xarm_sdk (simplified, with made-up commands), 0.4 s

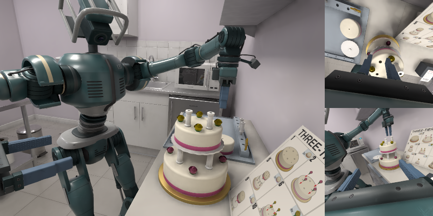R 394 -318 238, 8 99 -9, 100 -8 0, 110. L 552 157 278, 1 0 -100, 43 -90 0, 38. Base. Camera 757 -429 438, -59 75 -30, 77 63 4
right.set_servo_cartesian([393.8, -318.0, 238.3, 177.1, -84.8, 88.5])
right.set_gripper_position(850)
left.set_servo_cartesian([551.6, 156.5, 277.8, 179.8, -0.4, 25.4])
left.set_gripper_position(291)
base.move(0.0, 0.0, 0.0)

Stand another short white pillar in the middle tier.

right.set_servo_cartesian([393.7, -318.0, 238.3, 177.0, -84.8, 88.6])
left.set_servo_cartesian([551.2, 250.0, 245.9, 179.9, -0.4, 24.5])
base.move(0.0, 0.2, 0.0)
